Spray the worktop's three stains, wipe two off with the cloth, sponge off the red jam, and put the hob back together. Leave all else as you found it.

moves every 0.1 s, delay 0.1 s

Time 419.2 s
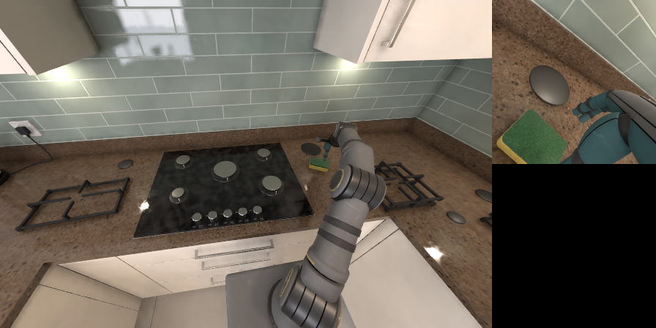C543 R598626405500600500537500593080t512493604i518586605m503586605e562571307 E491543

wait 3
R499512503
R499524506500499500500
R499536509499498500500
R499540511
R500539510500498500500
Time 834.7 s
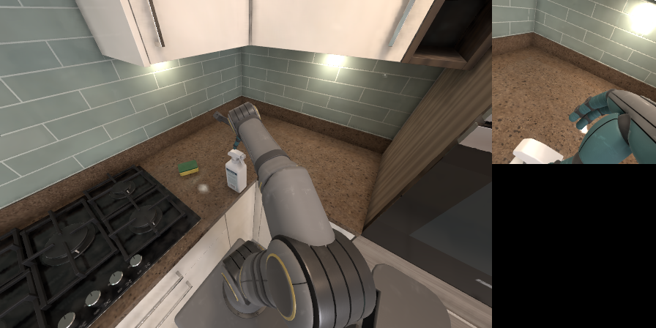C543 R496585371464590526559500581055t513506605i518573605m503573605e519551261 E448543

R492520504500504500500
R489527506
R488528507500503500500
R489527507
R490525508
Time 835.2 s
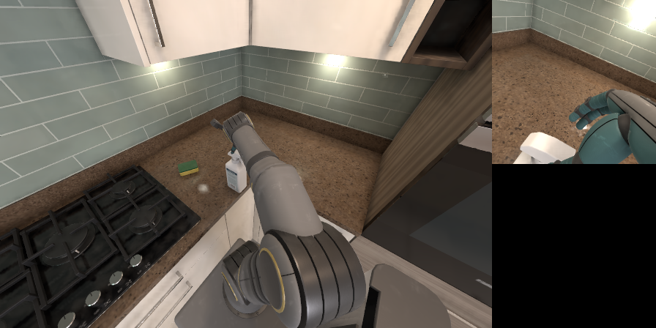C543 R493593372465590527562500579055t513506605i518573605m503573605e517550262 E448543

R491524508500501500500
R492522507
R494516505
hold
R498504502
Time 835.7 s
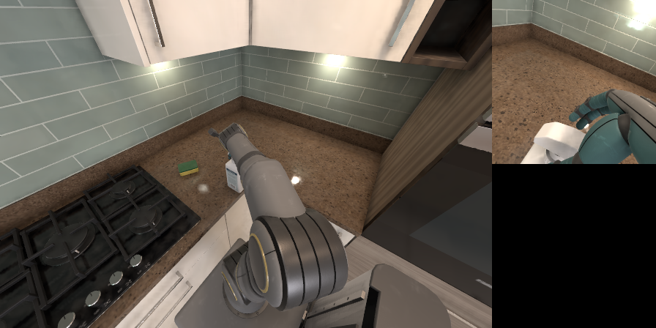C543 R491601375466590527562500578055t513506605i518573605m503573605e514549265 E448543

hold
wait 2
Rt500502500i500497500m500497500
Rt500504500i500495500m500495500
Rt500504500m500495500
Rt500504500i500495500m500495500
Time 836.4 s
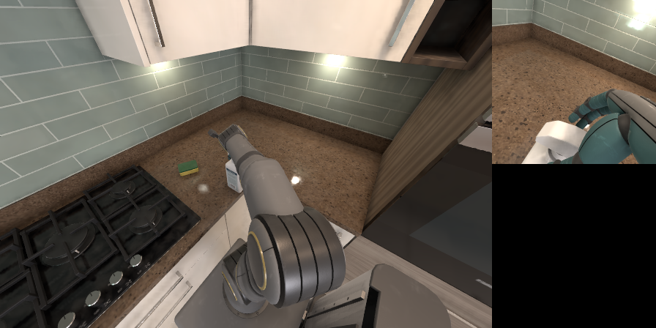C543 R490602375466590527562500578051t513507605i518571605m503571605e514549266 E448543

Rt500504500i500495500m500495500
Rt500504500i500495500m500495500
Rt500504500i500495500m500495500
Rt500504500i500495500m500495500
Rt500504500i500495500m500495500
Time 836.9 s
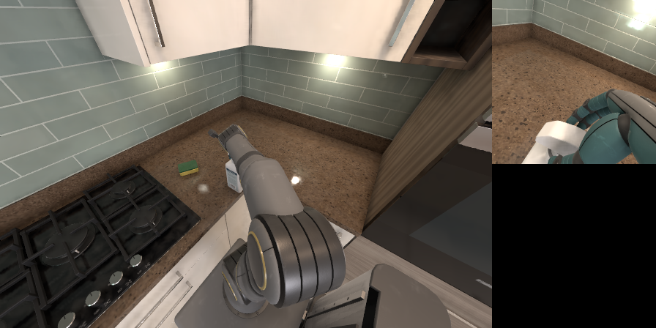C543 R490602375466590527562500578036t513514605i518562605m503562605e514549266 E448543

Rt500505500i500495500m500495500
Rt500505500i500495500m500495500
Rt499505500i500495500m500495500
Rt499505500i500495500m500494500
Rt500505500i500494500m500500499
